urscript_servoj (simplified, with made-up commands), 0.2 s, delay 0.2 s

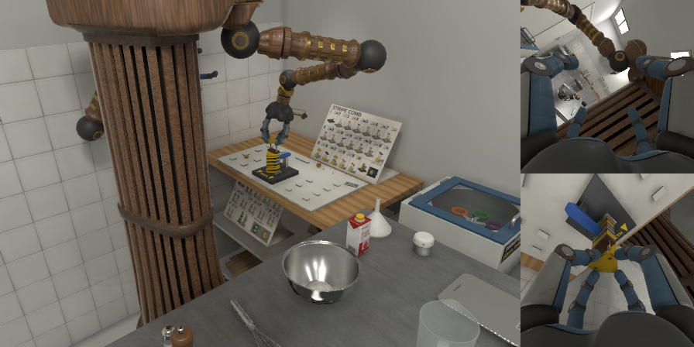R joints 56 83 -119 129 75 -61 -85, 447 -150 1061, -10 23 -97, -93 34 17, 44, tips 0 -30 179, 32 0 179, 0 34 179, -36 0 179. L joints -48 -36 51 141 136 -82 130, 258 93 1385, -25 -92 30, 38 19 90, 138, tips 0 79 179, 78 0 179, 0 -79 179, -78 0 179. Torso joints 571. Base. Camera -1030 -998 1714, 76 48 -44, 52 -85 -2
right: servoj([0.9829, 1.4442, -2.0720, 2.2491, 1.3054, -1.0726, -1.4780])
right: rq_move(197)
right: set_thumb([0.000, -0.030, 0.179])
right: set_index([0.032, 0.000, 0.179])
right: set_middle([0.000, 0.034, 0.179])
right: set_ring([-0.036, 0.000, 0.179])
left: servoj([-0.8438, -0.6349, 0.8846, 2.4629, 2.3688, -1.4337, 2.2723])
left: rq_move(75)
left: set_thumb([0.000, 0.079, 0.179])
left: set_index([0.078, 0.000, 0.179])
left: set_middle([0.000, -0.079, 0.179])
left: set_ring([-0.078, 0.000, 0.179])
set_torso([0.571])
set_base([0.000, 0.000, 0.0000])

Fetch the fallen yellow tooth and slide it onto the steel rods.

right: servoj([0.9695, 1.4359, -2.0833, 2.2339, 1.2973, -1.0786, -1.4731])
right: rq_move(216)
right: set_thumb([0.000, -0.025, 0.176])
right: set_index([0.026, -0.003, 0.176])
right: set_middle([-0.001, 0.027, 0.176])
right: set_ring([-0.031, 0.000, 0.177])
left: set_index([0.079, 0.000, 0.179])
left: set_ring([-0.079, 0.000, 0.179])
